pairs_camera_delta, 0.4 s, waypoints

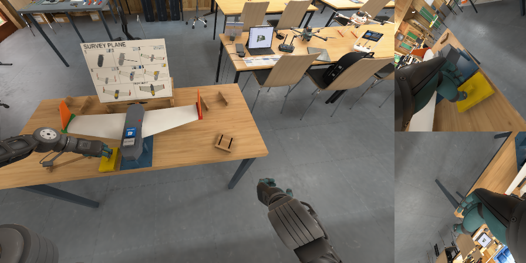R 284 199 506, 78 -6 63, -62 8 78, 33, tips 15 23 124, 21 71 126, 4 71 126, -12 71 121. L -451 115 715, -2 41 91, -99 8 -6, 28, tips 15 -25 124, 24 -68 126, 6 -68 125, -10 -40 66. Base. Head 31 55. Camera 721, 0 -57 -82

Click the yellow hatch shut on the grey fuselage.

R: position x=+0 y=+0 z=+0 grip=+1 thumb thumb_x=+0 thumb_y=+0 thumb_z=+0 index index_x=+0 index_y=+0 index_z=+0 middle middle_x=+0 middle_y=+0 middle_z=+0 ring ring_x=+0 ring_y=+0 ring_z=+0 | L: position x=-1 y=+12 z=+28 rotation rx=-0.5 ry=-0.4 rz=-0.3 grip=+1 thumb thumb_x=+0 thumb_y=+0 thumb_z=+0 index index_x=+0 index_y=+0 index_z=+0 middle middle_x=+1 middle_y=+0 middle_z=+0 ring ring_x=+0 ring_y=+0 ring_z=+0 | base forward=+0 left=+0 turn_left=+0.0
